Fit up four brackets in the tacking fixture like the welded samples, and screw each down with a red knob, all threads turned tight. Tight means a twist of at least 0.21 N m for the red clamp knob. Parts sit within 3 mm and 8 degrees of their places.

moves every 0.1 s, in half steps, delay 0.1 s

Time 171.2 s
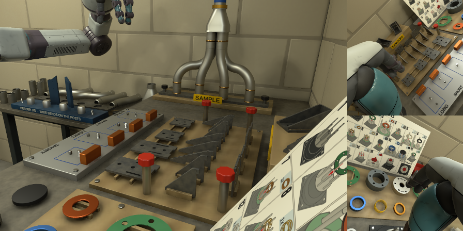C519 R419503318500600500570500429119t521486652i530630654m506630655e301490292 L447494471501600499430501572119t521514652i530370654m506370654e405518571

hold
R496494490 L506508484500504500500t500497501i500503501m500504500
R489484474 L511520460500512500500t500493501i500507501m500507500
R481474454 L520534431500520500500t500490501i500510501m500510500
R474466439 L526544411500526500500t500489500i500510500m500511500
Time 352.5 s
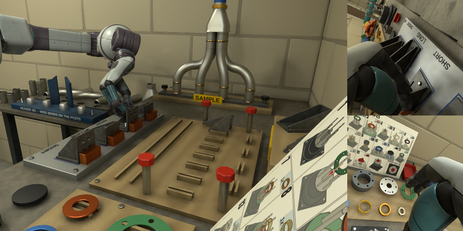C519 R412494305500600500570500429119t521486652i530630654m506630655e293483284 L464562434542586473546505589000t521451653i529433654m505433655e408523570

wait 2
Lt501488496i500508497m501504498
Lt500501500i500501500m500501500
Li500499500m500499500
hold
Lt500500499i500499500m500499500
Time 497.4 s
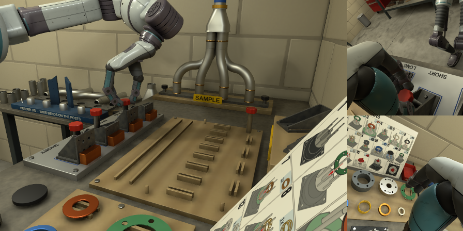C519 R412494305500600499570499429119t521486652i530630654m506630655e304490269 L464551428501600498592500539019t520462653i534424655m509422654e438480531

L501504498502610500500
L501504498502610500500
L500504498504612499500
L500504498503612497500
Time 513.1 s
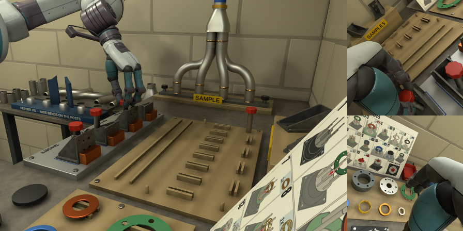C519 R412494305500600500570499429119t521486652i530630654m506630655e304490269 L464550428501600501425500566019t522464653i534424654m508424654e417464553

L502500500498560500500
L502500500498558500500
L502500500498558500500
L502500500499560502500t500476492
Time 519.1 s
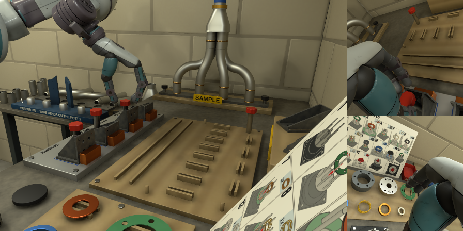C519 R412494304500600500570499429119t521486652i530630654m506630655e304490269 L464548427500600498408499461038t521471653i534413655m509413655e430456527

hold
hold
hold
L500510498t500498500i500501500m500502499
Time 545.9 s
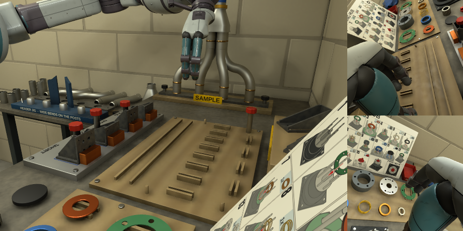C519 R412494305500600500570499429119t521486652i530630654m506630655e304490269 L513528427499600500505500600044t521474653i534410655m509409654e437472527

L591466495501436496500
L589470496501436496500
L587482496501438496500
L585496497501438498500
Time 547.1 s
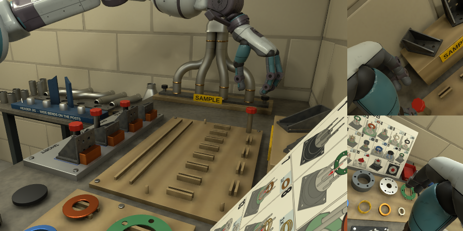C519 R412494305500600500570499429119t521486652i530630654m506630655e304490269 L556540425500600500417500556044t521474653i534410655m509409654e443467504

L500534500e505518505
Le500504502
hold
hold
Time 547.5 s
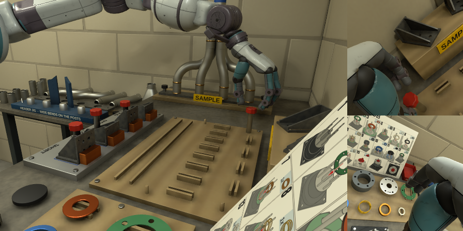C519 R412494305500600500571499429119t521486652i530630654m506630655e304490269 L556549425500600499416501555044t521474653i534410655m509409654e444472505

L500512500t500499500i500502500m500502500
L500522500t500495500i500506500m500505500
L500528500
L500522500t500496500i500506500m500505500
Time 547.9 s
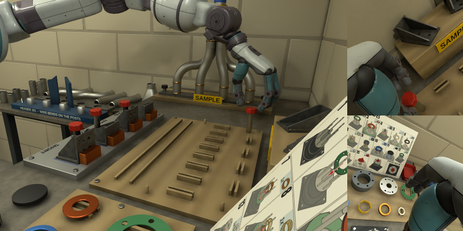C519 R412494305500600500570499429119t521486652i530630654m506630655e304490269 L556551425500600500416501555040t521473653i534412655m509412654e444472505

L500514500t500497500i500506500m500505500
L500504500502500500500t500497500i500506500m500505500
Lt500496500i500506500m500505500
Lt500496500i500506500m500505500
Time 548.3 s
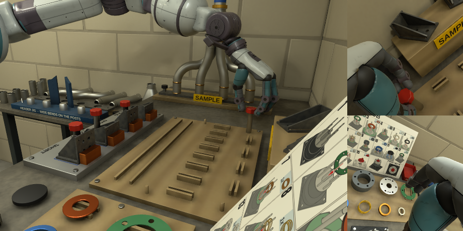C519 R412494305500600500570499429119t521486652i530630654m506630655e304490269 L556554425500600500416500555029t521468653i534420655m509418654e445473505

Lt500496500i500506500m500505500
Lt500501500i500501499m500505500
Lt500495499i499504499m500502499
Lt501485496i499508497m500505497
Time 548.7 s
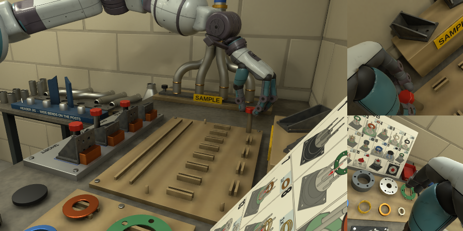C519 R412494305500600500570499429119t521486652i530630654m506630655e304490269 L556554425501600500416500555023t521467654i534424655m509423655e445473505

Lt502480495i498509497m500506497
L500498500
L500484500i498510497m500507497
L500468500
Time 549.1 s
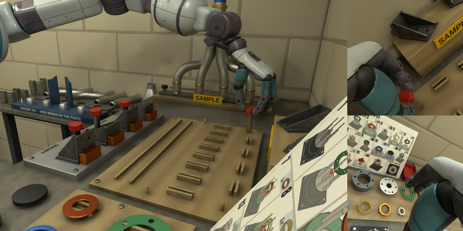C519 R412494305500600500570499429119t521486652i530630654m506630655e304490269 L556554425501600500416500555020t521465653i534425655m509423654e445473505

L500456500
L500454500
L500468500t502480495i498511497m499508497
Lt502478493i498512496m499509496
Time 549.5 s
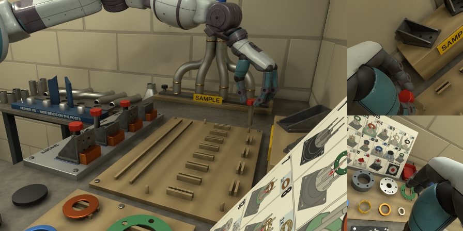C519 R412494305500600500570499429119t521486652i530630654m506630655e304490269 L556547425501600500416500555020t521465653i534425655m509423654e444470505

Lt503475492i498513495m499510495
hold
L496500501500498500500
L473494508500492500500m499510496e490490529
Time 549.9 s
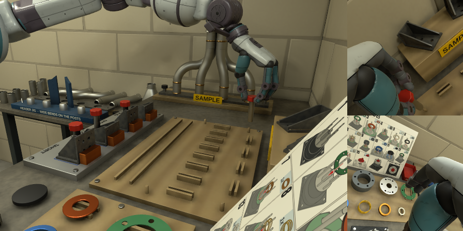C519 R412494305500600500570499429119t521486652i530630654m506630655e304490269 L556545425501600500416500555019t521464653i534425655m509423654e444470505

L448488516500484500500e476468549
L421486524500476500500e460440557
L402484531500470500500e449422555
L391488533500466500500e447436564
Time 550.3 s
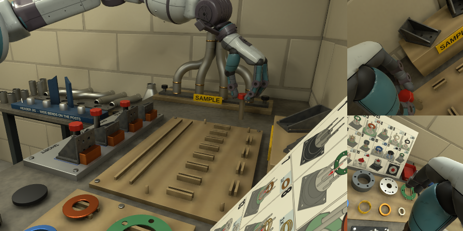C519 R412494305500600500571500429119t521486652i530630654m506630655e304490269 L548544428501600500411501546019t521464653i534425655m508423654e439463513

L393488533500466500500e448446561
L395492533500466502500e452452550
L395490533500466502500e452452542
L393490533503466503500
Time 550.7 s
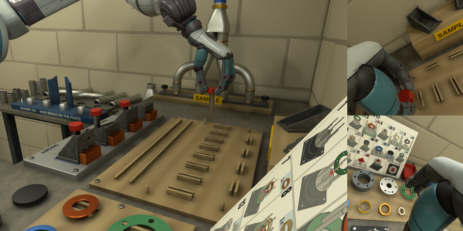C519 R412494305500600500571500429119t521486652i530630654m506630655e304490269 L523541436501600499402502521019t521464653i534425655m508423654e425449528

L393488533503466503500
L393488533502466501500
L395488533500466502500
L395490534501466504500
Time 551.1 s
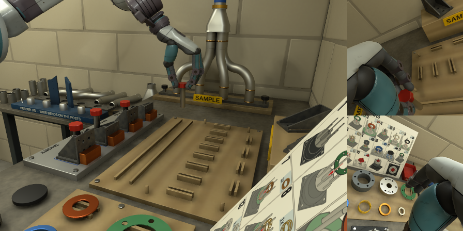C519 R412494304500600500570500429119t521486652i530630654m506630655e304490269 L504540441501600499400501501019t521464653i534425655m508423654e418443533

L395490533503466503500
L393490533503466503500
L396492530502466501500
L412514529503470503500
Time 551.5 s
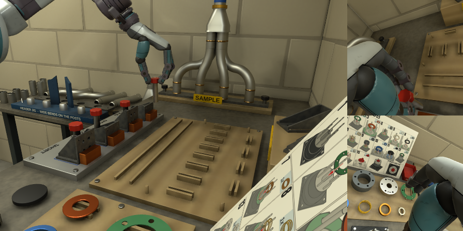C519 R412494305500600500571500429119t521486652i530630654m506630655e304490269 L479537449501600499403501474019t521464653i534425655m508423654e408437540

L433536522503478503500
L464550512503488503500
L489546505
L500528500
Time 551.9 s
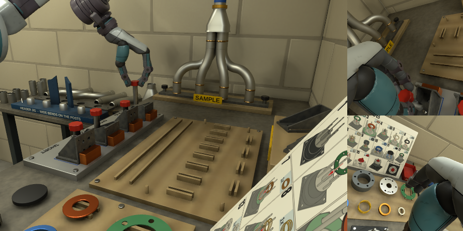C519 R412494305500600500570499429119t521486652i530630654m506630655e304490269 L468543453501600499408501462019t521464653i534425655m508423654e408436540

L500510500
hold
hold
L500502500
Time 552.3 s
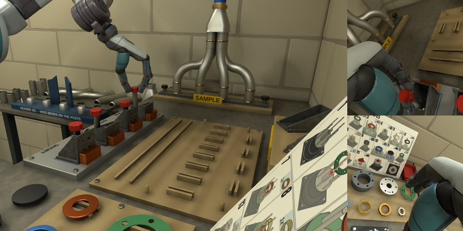C519 R412494305500600500571499429119t521486652i530630654m506630655e304490269 L468547453500600500408500462019t521464653i534425655m508423654e410437538

L502508500
L502512500
L500512500
L502510501
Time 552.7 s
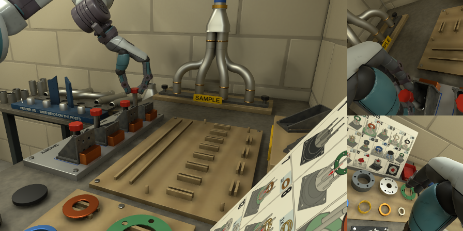C519 R412494305500600500570499429119t521486652i530630654m506630655e304490269 L468548453500600500408500462019t521464653i534425655m508423654e410437538

L504510501500506500500
L504506499500542500500
L500504500498582500500e460554604
L497500503498598500500
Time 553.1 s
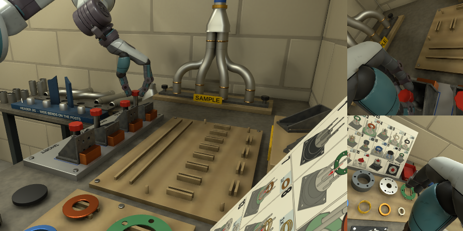C519 R412494304500600500570500429119t521486652i530630654m506630655e304490269 L468550452500600501404500472019t521464653i534425655m508423654e410440541

L498498500498594498500e450552594
L500498498498584498500
L498498499498572500500t501477493i497513496m501510496e466524547
L498498500498562500500
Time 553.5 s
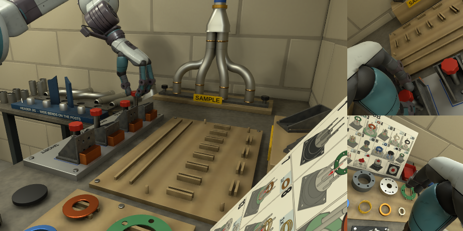C519 R412494305500600500571499429119t521486652i530630654m506630655e304490269 L468550453501600501406500535018t522463653i535426654m508423654e401450560

L500500500498556500500
L500500498498556500500e496532526
L500498498498556500500e506578542
L500498498498556500500e515624554
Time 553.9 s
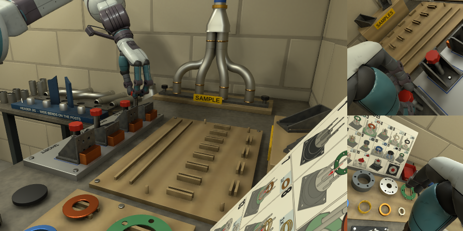C519 R412494305500600500571499429119t521486652i530630654m506630655e304490269 L468550453501600500429500570019t521464653i534426655m509423654e398454565

L498500500498556500500e521638546
L498498500500558500500e524604523
L498498500500562502500
L500500498500568502500
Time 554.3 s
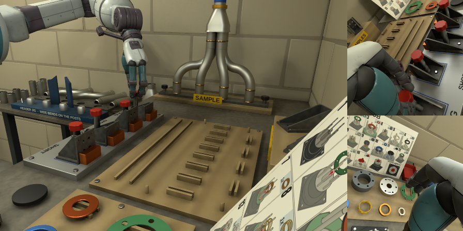C519 R412493305500600499570499429119t521486652i530630654m506630655e304490269 L468550453501600499461501592019t521464653i534426655m509423654e401477574

L500500500500572500500
L498500500500580500500
L499500502500588502500
L500500500500594502500
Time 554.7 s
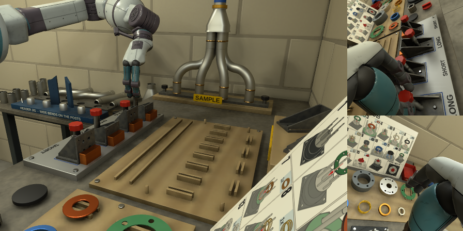C519 R412494305500600499570499429119t521486652i530630654m506630655e304490269 L468550454501600499510501599019t521464653i534426655m509423654e408479569

L500500500500604500500
L500500502500612500500
L500500502502616500500
L502500500502616500500
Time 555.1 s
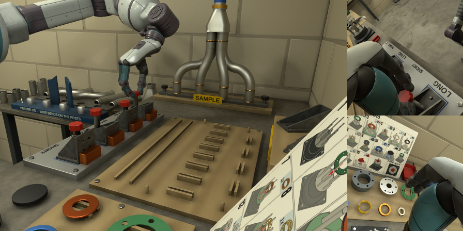C519 R412494305500600499570499429119t521486652i530630654m506630655e304490269 L468550454501600498573501568019t521464653i534426655m509423654e421474553

L502500500504618499500
L502500500504618499500e542460398
L502500500504616499500
L502498500504616499500
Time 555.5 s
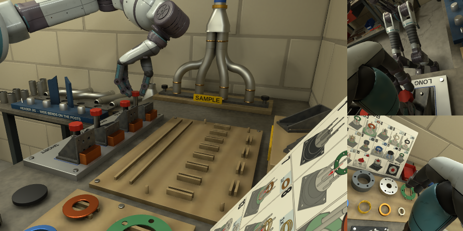C519 R412494305500600499570499429119t521486652i530630654m506630655e304490269 L468551454500600498600500493019t522464653i534426655m509423654e432469534

L502500500503616497500
L502498500501604498500
L502498500501564498500
hold
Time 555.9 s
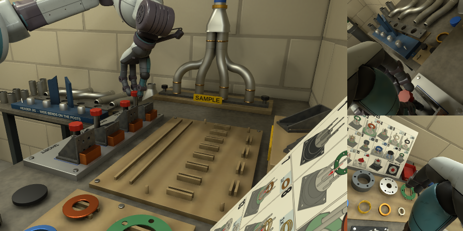C519 R412494305500600500571499429119t521486652i530630654m506630655e304490269 L468551454499600498566499424019t522464653i534426655m509423654e435465524

hold
L498494499501500498500t502478493i497512496
L497490497501498498500t501490497i499505498m500504498
L497484497501484498500t500501500i500500499m500499500
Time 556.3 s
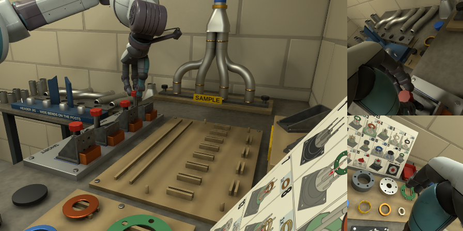C519 R412494305500600500570499429119t521486652i530630654m506630655e304490269 L468551454499600499557500418019t522464653i534426655m509423654e435464523

L497480497501466498500i500500499
L498482499500434498500t500501500i499500500
L500494500500408500500t500501500m500500499
L503502503500394502500t500502500i499499500m500498500
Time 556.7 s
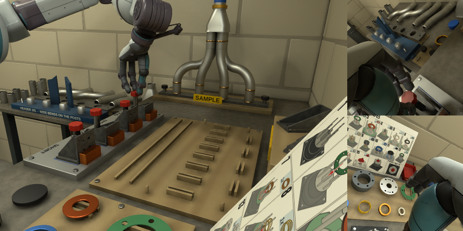C519 R412494304500600500570499429119t521486652i530630654m506630655e304490269 L468548453501600500575499434022t522465653i535423655m509422654e435463524

L503504503500390500500t500505500i500494500m500494500
L500502502498390500500t500507500i500487499m500492500e471514570
L499500502498390500500t500505500i499487499m500494500
L500498502498390500500t500501500i499494500
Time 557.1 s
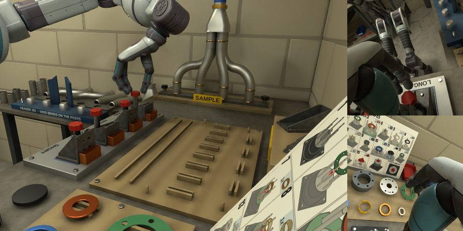C519 R412494305500600500571500429119t521486652i530630654m506630655e304490269 L468548453501600500600499503032t522470653i534417655m509416654e431466534

L500500502498390500500i500501500
L500502502498390499500
L499502502498392499500i500502500e428526599
L499500502498396499500
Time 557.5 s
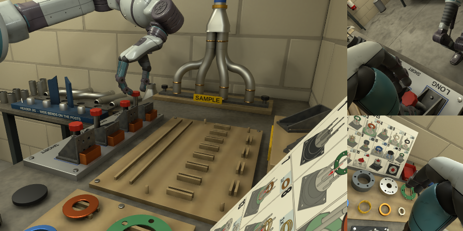C519 R412494305500600500571500429119t521486652i530630654m506630655e304490269 L468548453500600501569499572038t522471653i534413654m509414654e421470552

L498498500498402499500
L498500500498408499500
L498502499498416499500
L498500499500422498500e451470528
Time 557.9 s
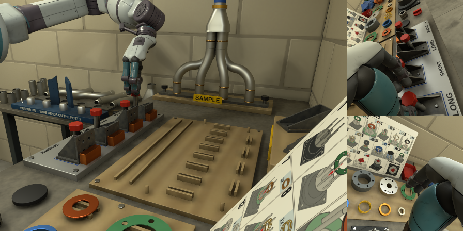C519 R412494305500600500571499429119t521486652i530630654m506630655e304490269 L468548454500600501507500600037t522471653i533413654m509414654e408474567

L500500498500430498500
L500498498499438496500e464412486
L498502500501444496500
L498500500501446498500
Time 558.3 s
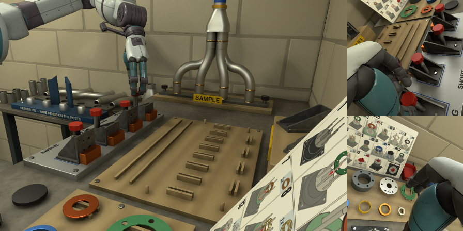C519 R412494305500600500570500429119t521486652i530630654m506630655e304490269 L468548453500600500458500591037t522471653i533413654m509414654e399463569

L498500500500448498500
L498500500500452498500e480398431
L498502500502454500500e493458469
L499502502502454500500e508514506
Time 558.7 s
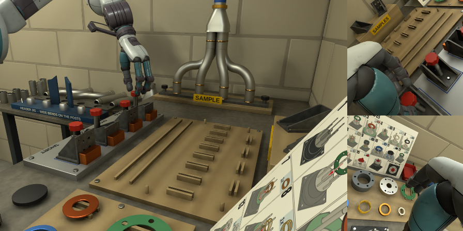C519 R412494304500600500570500429119t521486652i530630654m506630655e304490269 L468548453500600500425500567037t522471653i533413654m509414654e394438555

L500502502500448500500e521550528
L500500500500432498500e540576530
L502500500500416498500e554560502
L502498500501404498500
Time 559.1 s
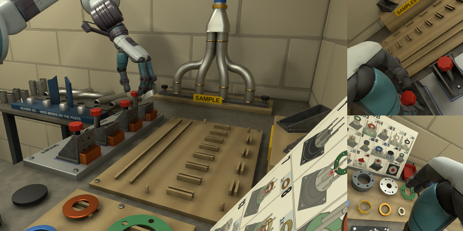C519 R412494305500600500571499429119t521486652i530630654m506630655e304490269 L468548454500600500407500537037t522471653i533413654m509414654e398446559

L500500498502398500500
L499500494504396501500
L499500496502396501500e560460377
L498500499502426500500e548494423
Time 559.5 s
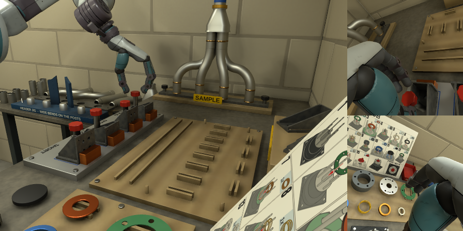C519 R412494304500600499570499429119t521486652i530630654m506630655e304489269 L468548454500600499405500469037t522471653i533413654m509414654e409440543

L498504500502466501500
L499502502
L499500502502500501500
L498500500m500501500
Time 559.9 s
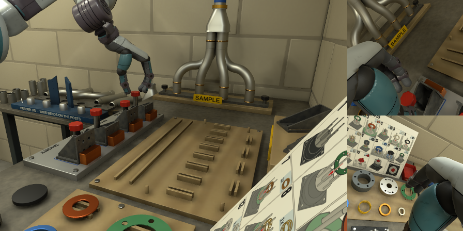C519 R412494305500600500571499429119t521486652i530630654m506630655e304490269 L468548453500600499420500440037t522471653i533413654m509413654e415439534

L500508498t499496500i500504500m500504500
L500518500m500505500
L500516502t500496500i500504500m500505500
Lt500496500i500504500m500505500
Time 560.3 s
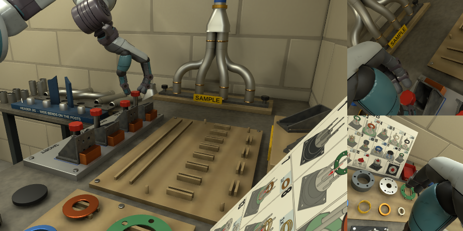C519 R412494304500600500570499429119t521486652i530630654m506630655e304490269 L468549453500600500420500440031t521468653i533416654m509417654e416440533

Li500504500m500505500
Lt500501500i500504500m500505500
Li500504500m500505500
Li500505500m500499500
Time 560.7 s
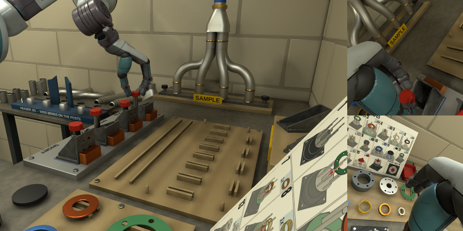C519 R412494305500600500570499429119t521486652i530630654m506630655e304490269 L468550453500600500420500440024t521466653i534421654m509422655e416440533

Lt501493498i500502499m500503498
L498500499500502500500t501483496i499506498m499507497
L498500499500536500500t502480495i499507497m499510496
L500500500498578500500t501485497m499508497
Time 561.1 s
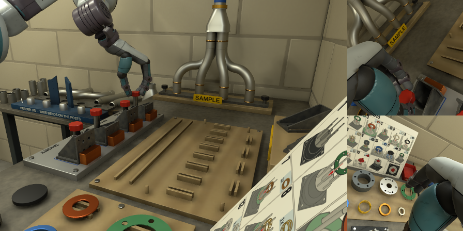C519 R412494305500600500570499429119t521486652i530630654m506630655e304490269 L468550453500600500419500442021t521464652i534423654m509423654e415441536

L500500502498600500500t502485496i499508497m500509496
L498500502498600500500t502482495i498509497m500510496
L500500500498594500500t501479494i498510497m500511496
L500500498498586500500t500479493i498512496e453570591
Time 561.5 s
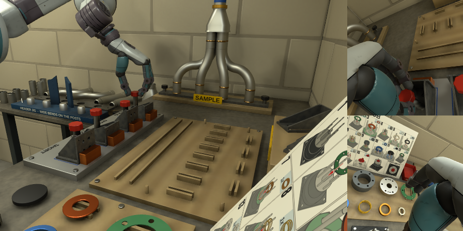C519 R412493305500600500571499429119t521486652i530630654m506630655e304490269 L468550454500600501400500496020t523463653i534422654m509424654e408451554

L500500500498580499500e458552567
L500500500498574499500
L500500500498566500500
L500500498499562502500
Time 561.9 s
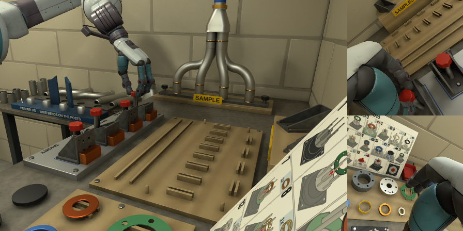C519 R412494305500600500571499429119t521486652i530630654m506630655e304490269 L468550454501600501414501551019t522463652i534423654m509423654e400463569

L500500498499560502500e499548523
L500500498498562500500e508582527
L500500498498564500500e519596520
L500500500500564502500t502478493i498510497
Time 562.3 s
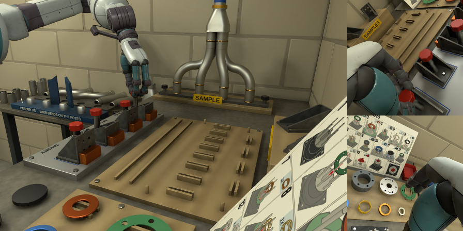C519 R412494305500600500571499429119t521486652i530630654m506630655e304490269 L468550454501600500448501586019t521464652i534424654m509424654e400478575

L500500500500566502500
L498500499500570500500
L498500499500574502500
L500500500500580502500
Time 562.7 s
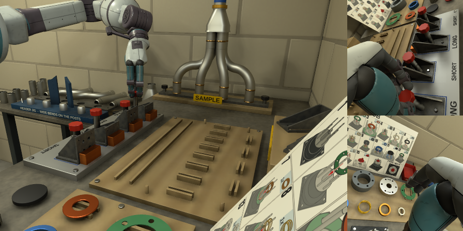C519 R412494304500600500570499429119t521486652i530630654m506630655e304490269 L468550454502600499487501599019t522464652i533423654m509424654e404481573

L500500498500588502500
L500500498500596502500
L500500498502606501500
L500500498502612501500
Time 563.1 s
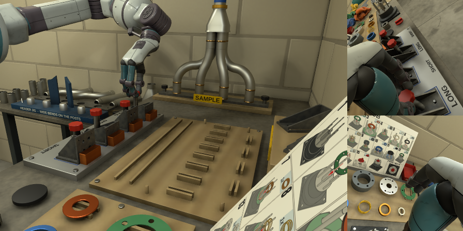C519 R412494305500600499570499429119t521486652i530630654m506630655e304490269 L468550454501600499545501589019t522463652i533423654m509424654e415477562

L498500499502614501500
L498500499502612500500
L498500499504612499500
L498500500504614499500e539460403
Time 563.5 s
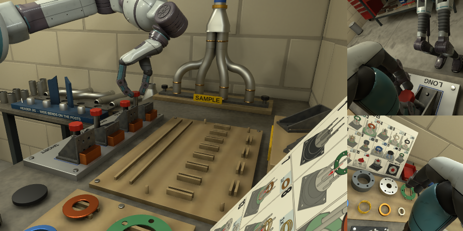C519 R412494305500600499570499429119t521486652i530630654m506630655e304490269 L468550453501600498595500532019t522463652i533423654m509424654e428472543

L500500500504614499500
L500500498504614499500
L498500500504614499500t499478493m499511495
L500500500503604497500
